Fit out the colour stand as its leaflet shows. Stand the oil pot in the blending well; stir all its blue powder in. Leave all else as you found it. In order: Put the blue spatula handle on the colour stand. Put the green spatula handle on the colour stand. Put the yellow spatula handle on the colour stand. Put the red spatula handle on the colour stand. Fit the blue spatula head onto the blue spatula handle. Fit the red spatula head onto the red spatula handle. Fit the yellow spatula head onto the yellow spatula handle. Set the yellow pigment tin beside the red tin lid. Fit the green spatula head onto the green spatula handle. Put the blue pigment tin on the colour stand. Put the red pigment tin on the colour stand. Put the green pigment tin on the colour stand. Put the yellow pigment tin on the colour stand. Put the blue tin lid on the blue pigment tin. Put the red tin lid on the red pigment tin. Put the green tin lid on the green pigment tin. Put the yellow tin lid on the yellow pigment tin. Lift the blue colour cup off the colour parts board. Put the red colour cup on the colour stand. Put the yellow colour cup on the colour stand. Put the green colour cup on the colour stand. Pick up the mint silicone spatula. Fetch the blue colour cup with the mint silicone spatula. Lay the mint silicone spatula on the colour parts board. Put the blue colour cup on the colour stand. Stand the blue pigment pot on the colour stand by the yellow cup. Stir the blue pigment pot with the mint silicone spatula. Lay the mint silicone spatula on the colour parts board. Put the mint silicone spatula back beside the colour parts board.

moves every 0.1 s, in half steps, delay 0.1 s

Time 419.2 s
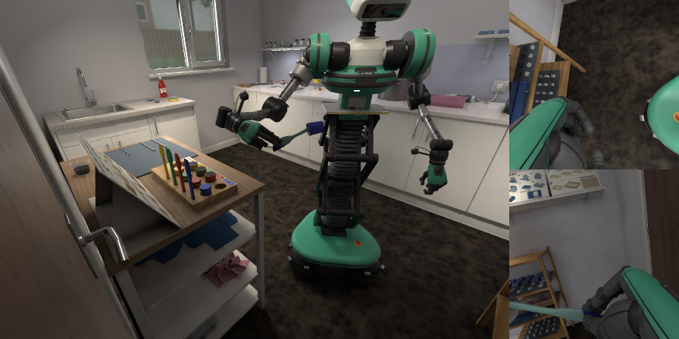C528 R514572433584555497516471406000t515538624i524550625m506552625r490543555l478542551e516563524 L694655485507590542514457589012t517472607i518433608m506457574r490460566l478461559e709565561

B483457484
B481455483
B480453482
B480452482
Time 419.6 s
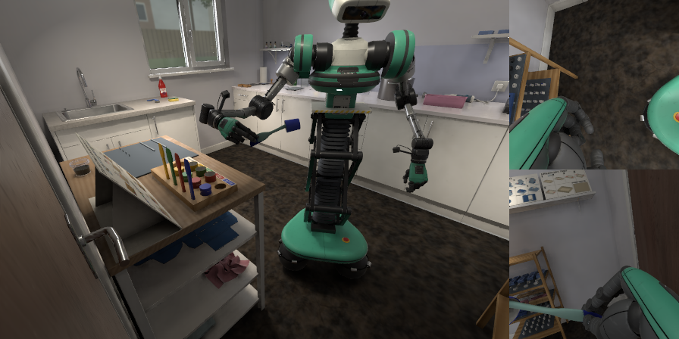C528 R493572448584554493512471405000t515538624i524550625m506552625r490543555l478542551e499563539 L675655492509590542518457589012t517472607i518433608m506457574r490460566l478461559e693565567

B480452482
B481452482
B481453482
B482455483
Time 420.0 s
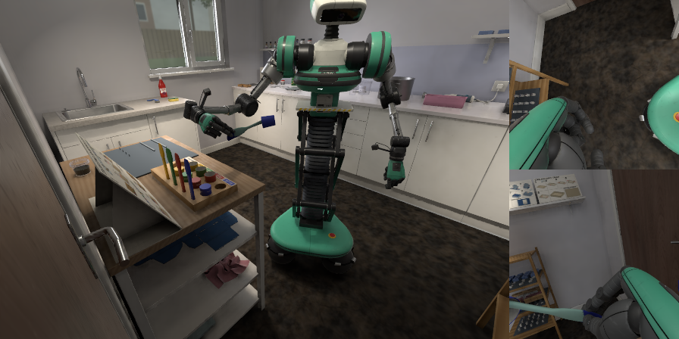C528 R471572466583554489507471405000t515538624i524550625m506552625r490543555l478542551e481563555 L655655500511590541523457588012t517472607i518433608m506457574r490460566l478461559e676565574

B482458484
B484461485
B485464486
B487468488
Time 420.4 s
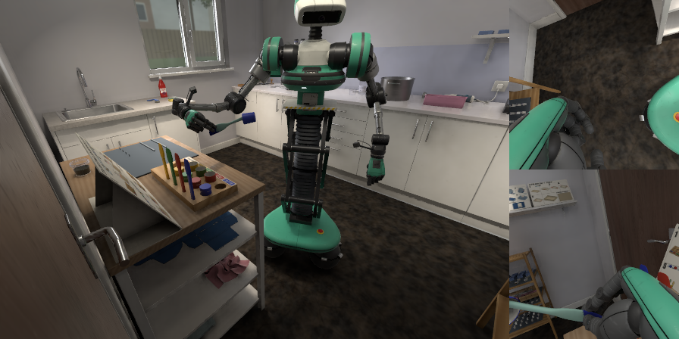C528 R452572482583554485502471404000t515538624i524550625m506552625r490543555l478542551e467563570 L637655508513590541527457586012t517472607i518433608m506457574r490460566l478461559e663565580

B489473490
B491478492
B493482494
B495488496
